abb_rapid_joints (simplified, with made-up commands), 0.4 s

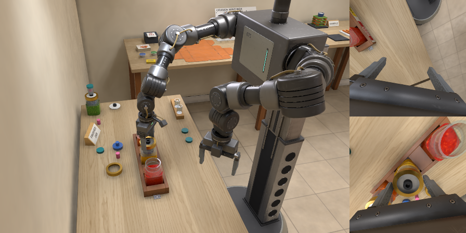R joints 93 -11 -134 57 -52 25 -157, 600 -18 989, 0 0 -100, 61 79 0, 79. L joints 111 44 -126 125 -64 1 -151, 430 310 1093, 0 0 -100, -68 73 0, 110. Torso joints 906. Base. Camera 838 982 1832, -28 -77 -57, -94 33 1
T_ROB_R: MoveAbsJ [92.5,-11.2,-134.1,56.8,-51.6,25.0,-156.6], v10, fine, tool0;
T_ROB_R: g_MoveTo 78.9;
T_ROB_L: MoveAbsJ [111.2,44.1,-126.1,124.8,-64.4,0.8,-150.8], v10, fine, tool0;
T_ROB_L: g_MoveTo 110.0;
Set_torso [905.6];
Set_base [0.0,0.0,0.0];

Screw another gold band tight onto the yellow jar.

T_ROB_R: MoveAbsJ [92.7,-11.0,-134.0,57.0,-51.6,24.9,-156.5], v10, fine, tool0;
T_ROB_R: g_MoveTo 63.3;
T_ROB_L: MoveAbsJ [111.2,44.0,-126.1,124.9,-64.4,0.8,-150.7], v10, fine, tool0;
